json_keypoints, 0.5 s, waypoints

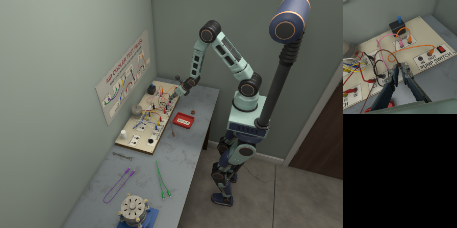R 527 -99 84, 58 -11 -81, -20 -98 -1, 11. Base. Camera 92 1110 1245, 24 -65 -72, -95 -32 -2
{"arm": {"points": [457.0, -85.6, 180.7, 530.0, -84.2, 84.2, 523.8, -114.4, 84.0]}, "base": [0.0, 0.0, 0.000]}

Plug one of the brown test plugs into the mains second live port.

{"arm": {"points": [454.5, -87.2, 171.0, 528.3, -92.8, 76.0, 524.2, -112.3, 76.1]}, "base": [0.0, 0.1, 0.000]}
